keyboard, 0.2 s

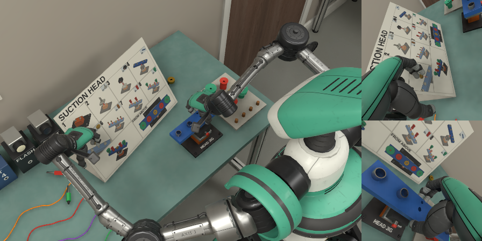R 61 1105 763, 14 98 14, -69 0 72, 44, tips 16 17 124, 24 76 125, 7 76 125, -10 43 56, -22 42 51. L -280 1048 588, 0 100 0, -29 0 -96, 65, tips 15 -7 125, 24 -87 126, 7 -87 125, -10 -41 66, -21 -39 59. Base. Camera 2099, 0 83 56, 100 1 0

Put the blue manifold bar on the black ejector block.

R> d1 f4 x15
